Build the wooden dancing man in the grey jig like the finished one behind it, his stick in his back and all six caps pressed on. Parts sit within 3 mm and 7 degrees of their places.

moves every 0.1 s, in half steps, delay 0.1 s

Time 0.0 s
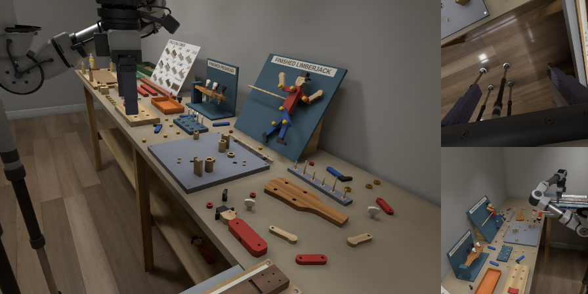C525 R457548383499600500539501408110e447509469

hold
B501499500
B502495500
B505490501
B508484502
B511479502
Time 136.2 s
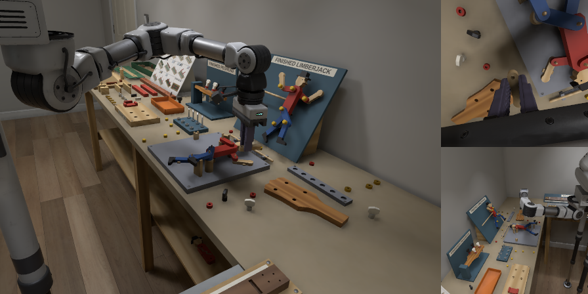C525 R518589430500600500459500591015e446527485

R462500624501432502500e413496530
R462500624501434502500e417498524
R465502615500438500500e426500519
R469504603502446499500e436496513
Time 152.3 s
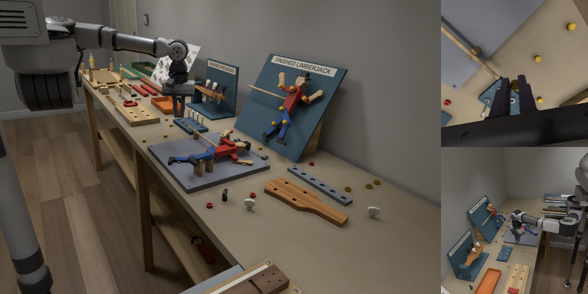C525 R465593498500600501400500495013e376526489

R542492365
R542500363
R542504363497500499500
R540514366
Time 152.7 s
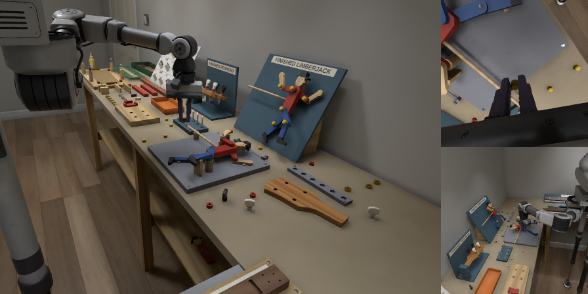C525 R473590472500600501400500495013e386521490

R536532383
R529550404e588518513
R519554442e561524510
R508546476
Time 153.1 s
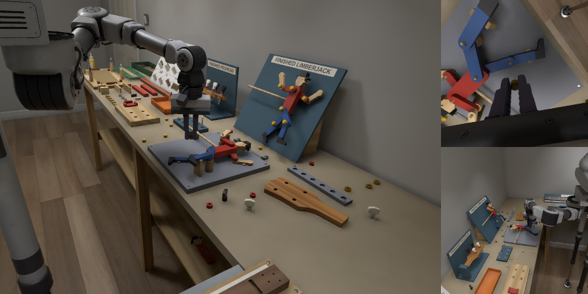C525 R480595449500600500400500495013e403520493

R501526496
hold
hold
hold
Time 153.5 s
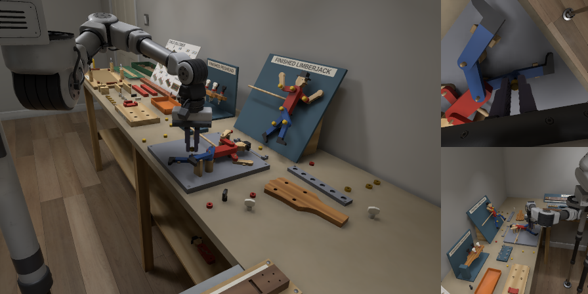C525 R481602445500600500400500495013e407523493

hold
R501500502
hold
R501500502
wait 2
R499510503
R499520503
R498522501
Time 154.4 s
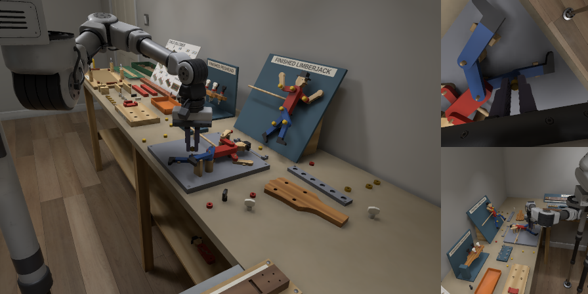C525 R481602446500600500400500495013e407523493

R500518500501500502500
R500510500
hold
hold
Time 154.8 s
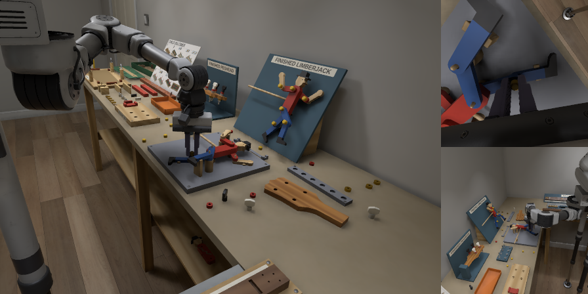C525 R481606446499600500400499495013e408525494

R500502500500500500510
R500502500500500500507
hold
hold
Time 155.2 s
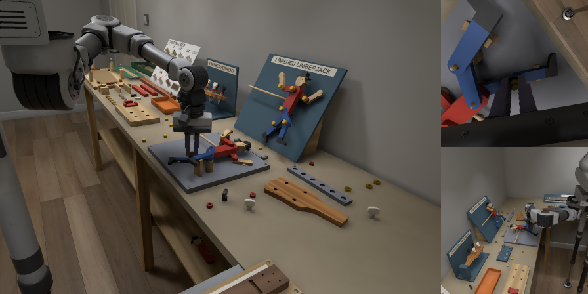C525 R481606446499600500400499495023e408525494

R500498500
R500490500
R500484500
R499482504
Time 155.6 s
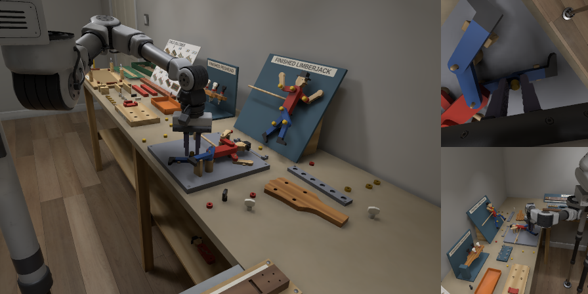C525 R481605446499600500400499495020e408524494

R498486507
R500492506
hold
hold
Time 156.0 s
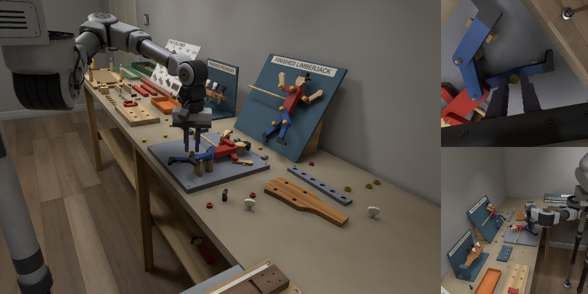C525 R481602447499600500400499495020e407523493

R500500500500500500480
hold
hold
hold
hold
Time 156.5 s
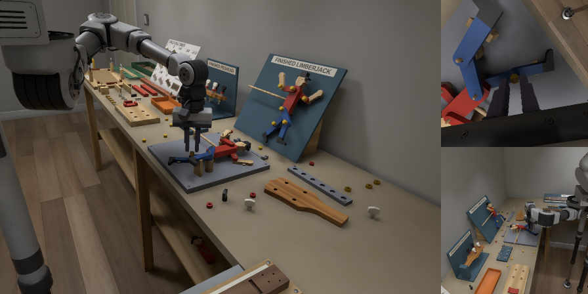C525 R481602447499600500400499495011e407523493

hold
hold
R500506500
R500514500
R500520500
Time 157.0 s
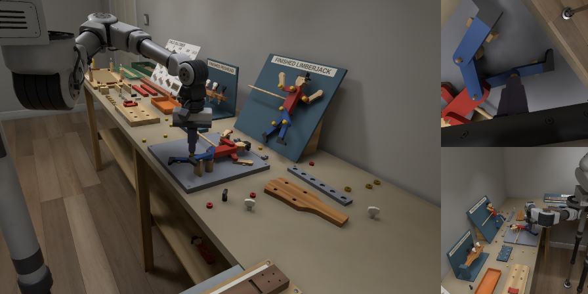C525 R481603447499600500400499495000e407523493

R500520500
hold
hold
R498520501
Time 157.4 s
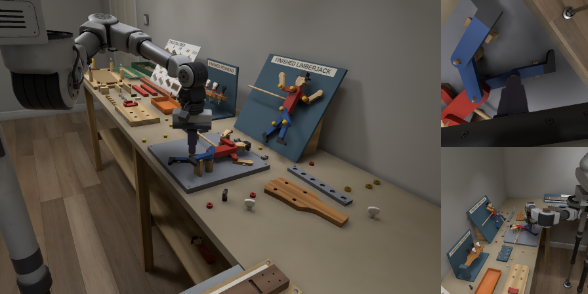C525 R481604447500600500400500495000e407524494

hold
hold
R498504501
R497486503
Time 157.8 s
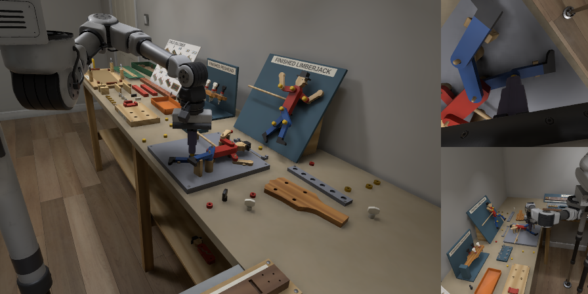C525 R481604447500600500400500495000e407524494

R487456511
R470428524
R441430549e397480487
R417454571500500500526
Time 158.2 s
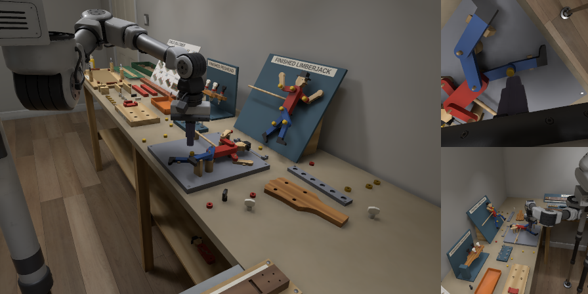C525 R478596449499600500400499495000e401520492

R403478584
R397492586
R397500586
R397506586
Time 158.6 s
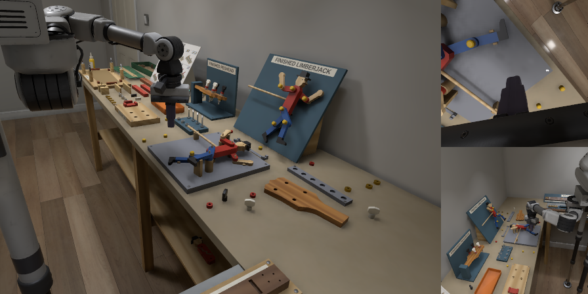C525 R460590465500600500400500495000e374521486

R401520585
R407540579e411542448
R428566560
R453582541
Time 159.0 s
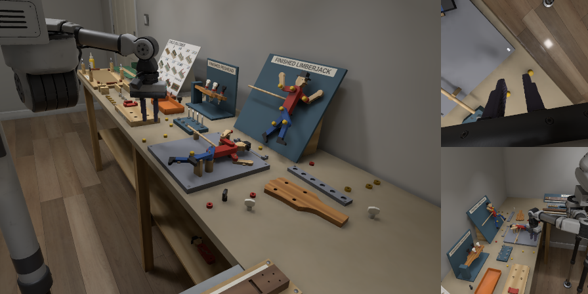C525 R441593481500600500400500495026e351527475

R478572521
R492550507
R498524501
R500508500
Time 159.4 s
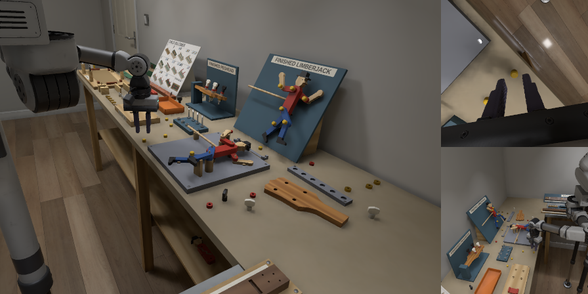C525 R434607487500600500400500495026e346534472

hold
hold
R501514497
R502528495
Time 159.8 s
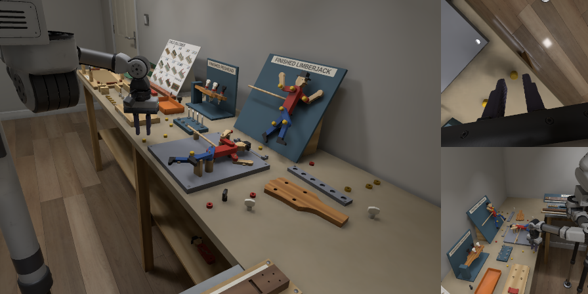C525 R434608487500600500400500495026e346535472

R501536497
R500532500
R500520500
hold
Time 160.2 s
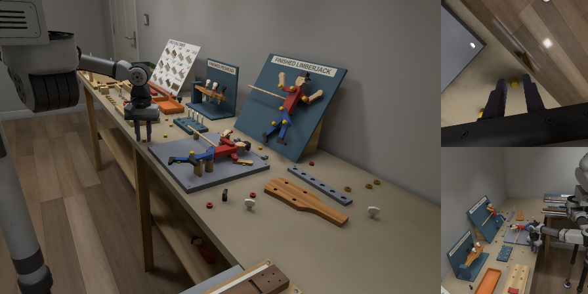C525 R434615486500600500400500495026e347537473

hold
R500500500500500500474
hold
hold
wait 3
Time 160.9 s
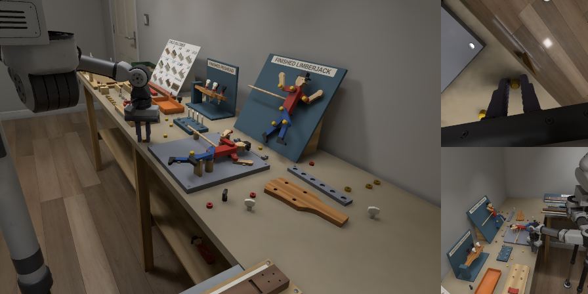C525 R435615486500600500400500495014e347538474

hold
hold
R500486500
R502466499
R507434495
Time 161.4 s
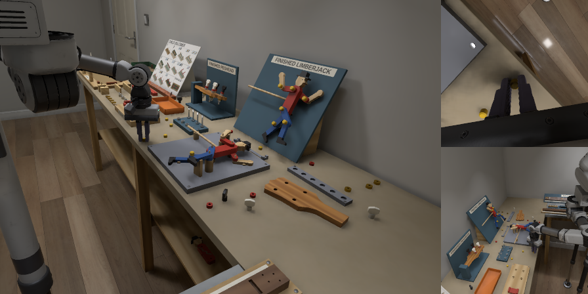C525 R435613486500600500400500495013e347538474

R519410489
R547400476
R576410464
R602438452
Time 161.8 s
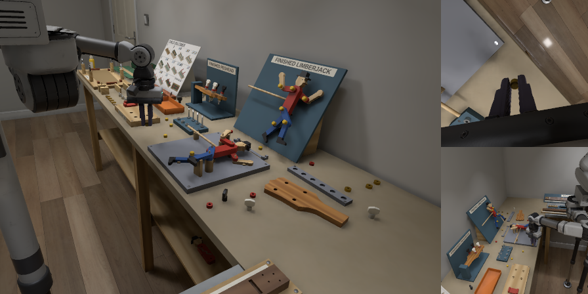C525 R443594482500600500400500495013e354526476

R616468445e613478565
R622488443
R623498440
R623500440499500498500
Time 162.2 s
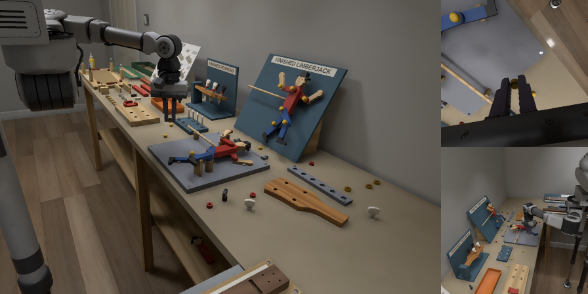C525 R463589473499600500400499495013e372523486

R623500440
R623500440
R623502440
R623504440e642510497
